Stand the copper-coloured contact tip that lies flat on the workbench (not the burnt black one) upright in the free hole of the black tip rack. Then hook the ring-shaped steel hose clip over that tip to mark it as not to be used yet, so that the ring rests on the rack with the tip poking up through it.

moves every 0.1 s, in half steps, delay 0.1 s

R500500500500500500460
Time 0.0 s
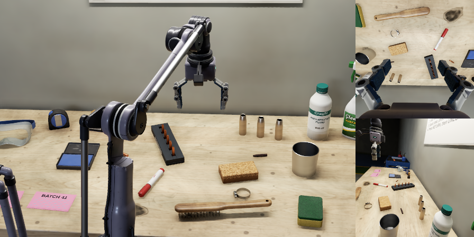C531 R509690582500600500401500512106

R494504504500504500460
R486510511498512500460
R471524521496526498460
R454538534494542496460
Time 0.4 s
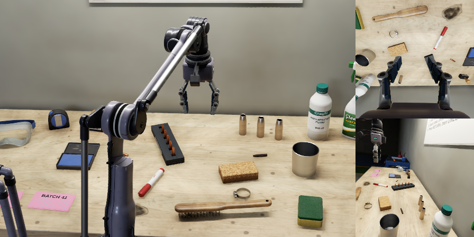C531 R507691584500600499402500518059

R438550547492556492472
R428558555492566490500
R423562560491570488500
R421564560493572486500
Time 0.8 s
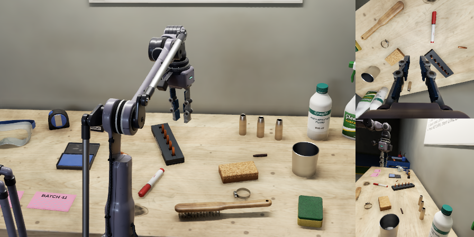C531 R493703594504600492419508557024

R421564558497572484500
R421564558499572482500
R421566560501572480500
R423566558501570480500
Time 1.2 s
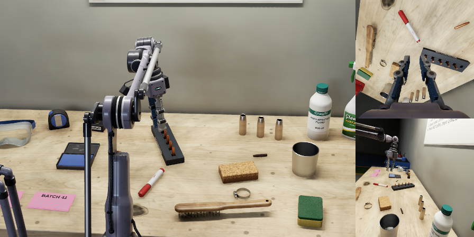C531 R476717607511598485461518590024

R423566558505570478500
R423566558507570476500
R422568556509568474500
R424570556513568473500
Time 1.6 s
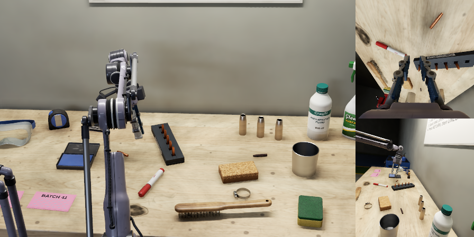C531 R459731619520596480514517597024

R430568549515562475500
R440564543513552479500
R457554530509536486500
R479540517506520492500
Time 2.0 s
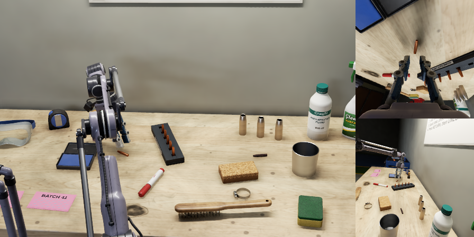C531 R445746629528594478555503584024

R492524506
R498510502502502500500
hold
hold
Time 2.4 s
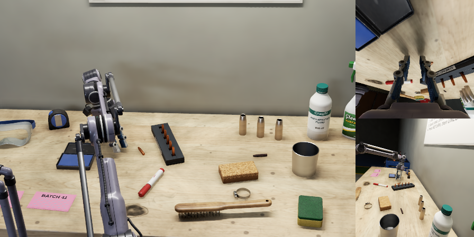C531 R443750631529593479560500580024

R504488500500502500500
R510480502500508502500
R532484507502526504500
R553494512504544504500
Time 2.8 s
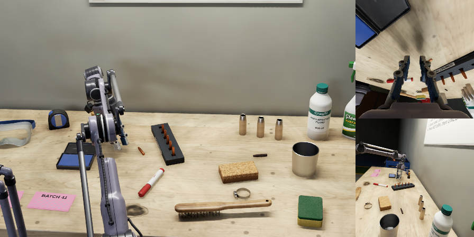C531 R444747631527594478564500577024

R563502513506554504500
R559510511504552504500
R544514508502538502500
R524514505502522502500
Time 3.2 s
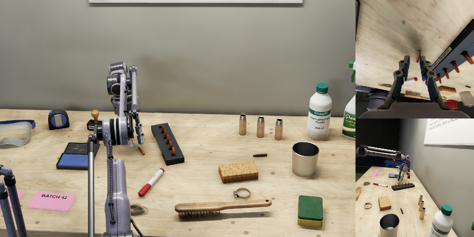C531 R457748634515595472587500549024

R508510502
R504504500500502500500
hold
hold
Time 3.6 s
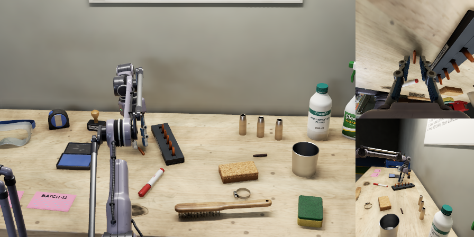C531 R459750634513595472590500543024

R500502500
R500506498
R500508498
R500508498
R500510498500502500500
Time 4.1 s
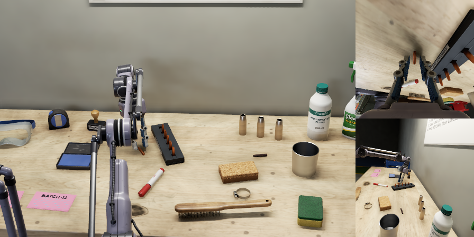C531 R459751634513595472590500543024

R500510498
R502508496
R502506496
R502506496
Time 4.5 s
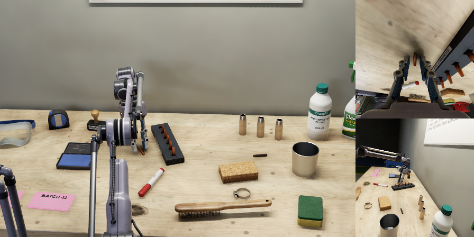C531 R459753633513595472591500542024

R500500500
hold
hold
hold
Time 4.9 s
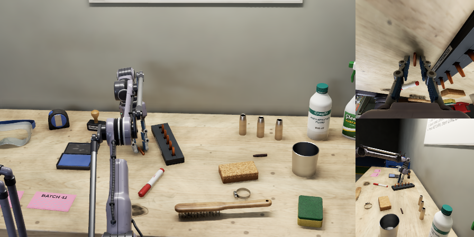C531 R459753633513595472591500542024

hold
hold
R500500500500500500476
hold
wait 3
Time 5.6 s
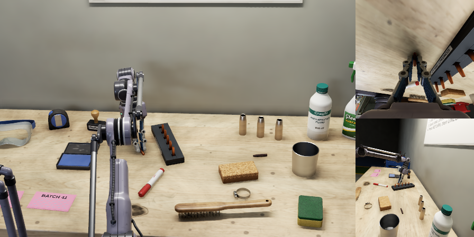C531 R459753633513595472591500542008

hold
R500492502500492500500
R500484504498480500500
R502482510496456500500
R505482514494434498500
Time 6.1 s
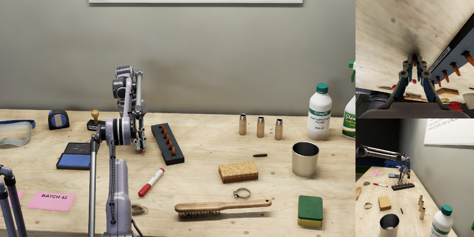C531 R459751634516595473586501552008

R505484518488418499500
R505486520484408497500
R505486520478404495500
R505488520474402495500
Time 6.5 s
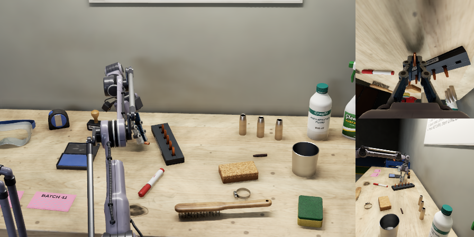C531 R460748637532592479539507592008

R505490520468404493500
R507490520466406492500
R505490520461408488500
R507492520457410486500
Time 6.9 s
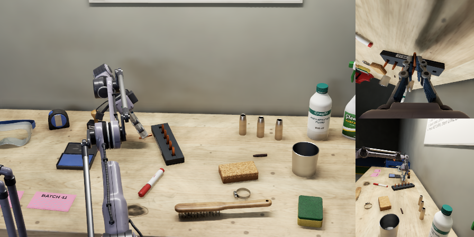C531 R462745642550586487471530591008

R507492520453414484500
R507492518449416484500
R507492518445418481500
R507494520443420479500
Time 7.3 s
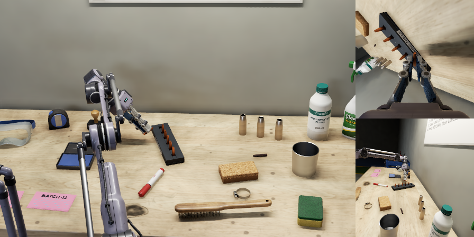C531 R463744646565576496432561541008

R507494520439424477500
R509494518437426475500
R507494518435428473500
R509496520430432469500
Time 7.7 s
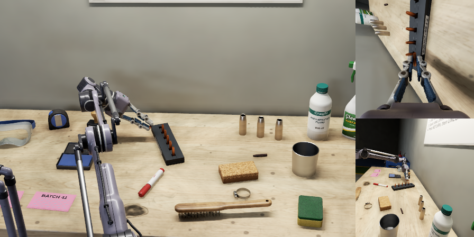C531 R465742650578563505441575471008

R509496520428438467500
R511496520428440465500
R511498520424444463500
R513500519424448461500
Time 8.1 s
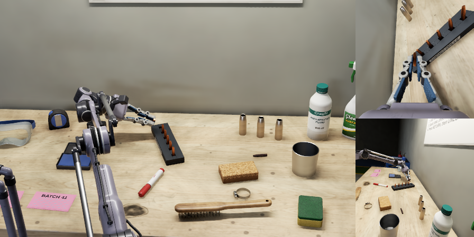C531 R467742654587547515485553417008

R513504517430456463500
R515506515440466467500
R517510513459478478500
R516512507477488489500
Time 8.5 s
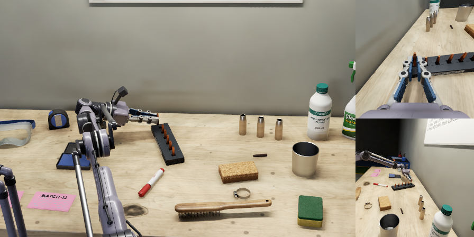C531 R470743658592533522521508403008

R510508504
R504504502498498498500
hold
hold
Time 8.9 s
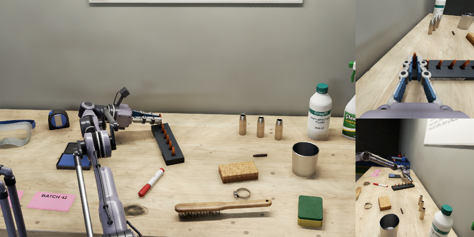C531 R472744659592531524525501403008

hold
R498504502
R498508502
R498510502
R498510502
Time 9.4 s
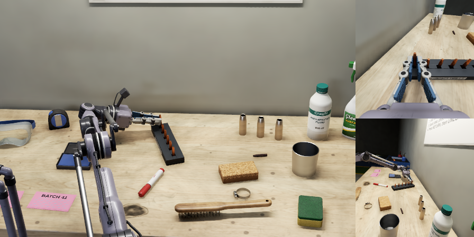C531 R472745659592531524525501403008

R498508500
R500508500
R500508500
R500508500
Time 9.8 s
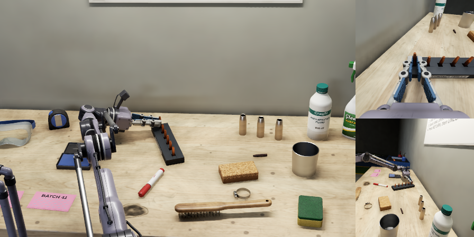C531 R472747660592531524525501403008

R500506500
R500506500
R500506500
R500506500
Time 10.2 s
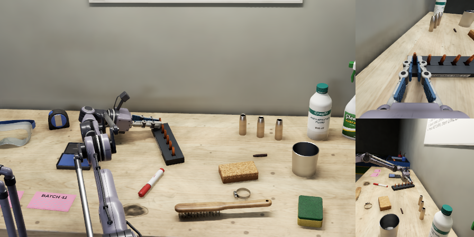C531 R472748660592531524525501403008

hold
hold
hold
R500500500500500500514
R500500500500500500507
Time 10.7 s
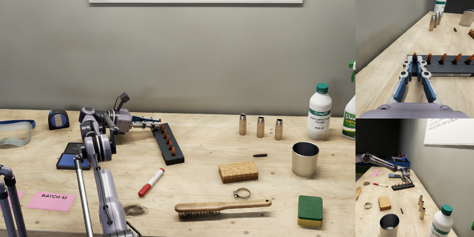C531 R472749660592531524525501403008

hold
hold
hold
hold
R494488498
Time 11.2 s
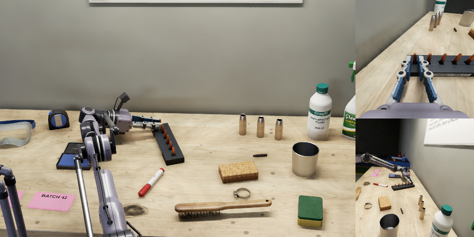C531 R472749660592531524525501403015

R486474493
R481456481496502504500
R484440465490502508500
R509442438481504517500
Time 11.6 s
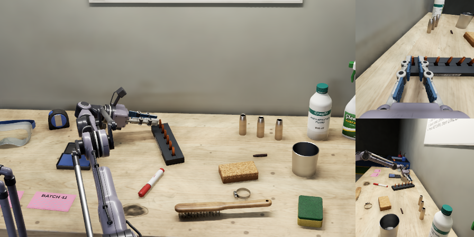C531 R469742657592533522524499403015

R540456416475506523540
R564472407473506527540
R570484405475506529537
R574490406479504531500
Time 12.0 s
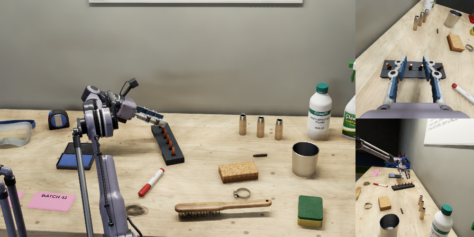C531 R478733639585552512522486404052

R576496408481502531500
R578500410485502531500
R578502410487502531500
R578504410491500530500
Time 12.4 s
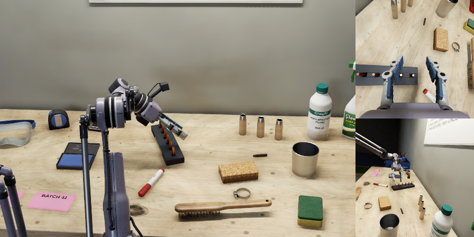C531 R495733619571571503525479405056

R578506410495498528500
R578510412497498526500
R578512412499498526500
R578514412503498526500
